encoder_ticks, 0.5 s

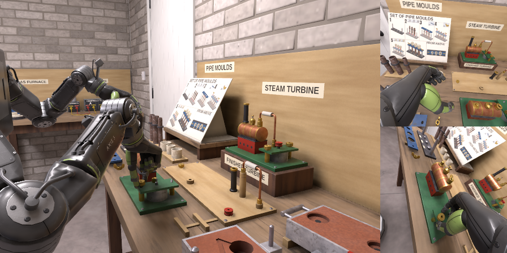R joints 34 42 -39 124 52 -78 10, 416 -120 921, 1 0 -100, 70 72 0, 13, tips 15 27 125, 15 66 126, 7 44 67, -10 41 59, -22 40 54. L joints 30 54 -17 134 49 -79 84, 457 189 1058, 23 -60 -77, -93 -36 0, 62, tips 15 -8 124, 21 -85 125, 4 -86 126, -13 -86 122, -28 -88 109. Torso joints 440. Camera 252 -819 1196, 40 90 -18, 91 -41 -1
2434,2527,1604,3458,2642,1162,2161,13,15,27,125,15,66,126,7,44,67,-10,41,59,-22,40,54,2390,2657,1850,3573,2609,1154,3006,62,15,-8,124,21,-85,125,4,-86,126,-13,-86,122,-28,-88,109,440

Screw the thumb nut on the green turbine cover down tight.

2434,2527,1604,3459,2642,1162,2162,0,16,40,122,17,52,123,7,43,70,-10,40,62,-21,39,57,2390,2658,1850,3573,2609,1154,3007,62,15,-8,124,21,-85,125,4,-86,126,-13,-86,122,-27,-87,109,440
